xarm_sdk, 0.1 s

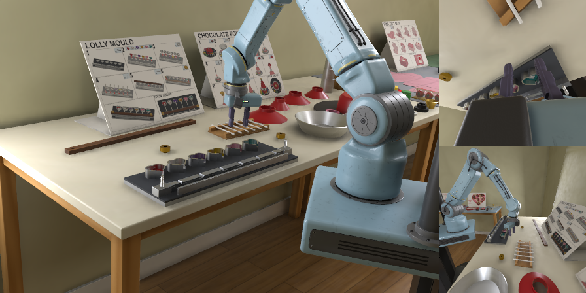R 452 -286 852, 0 0 -100, -86 -52 0, 34. Base. Camera 145 1149 1303, 22 -91 -34, -96 -26 7
arm.set_servo_cartesian([452.0, -286.0, 852.0, -179.9, 0.3, -58.9])
arm.set_gripper_position(398)
base.move(0.0, 0.0, 0.0)

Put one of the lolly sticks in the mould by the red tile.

arm.set_servo_cartesian([478.6, -329.3, 850.0, -179.9, 0.3, -43.4])
arm.set_gripper_position(163)
base.move(-0.1, -0.2, 0.0)
